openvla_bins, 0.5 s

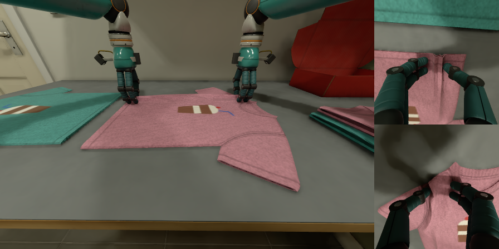R 188 -109 453, -1 85 52, 4 52 -85, 38, tips 0 -21 146, 12 34 146, -12 33 147. L -183 -96 432, 1 86 52, -5 -52 85, 30, tips 0 22 146, 12 -25 147, -12 -25 147. Base. Head 0 31. Camera 162, 0 -85 -52

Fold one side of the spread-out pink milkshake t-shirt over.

128 128 128 128 128 128 57 128 134 128 128 128 128 128 128 128 128 127 128 128 128 128 22 128 123 127 128 133 127 128 134 127 128 128 128 128 128
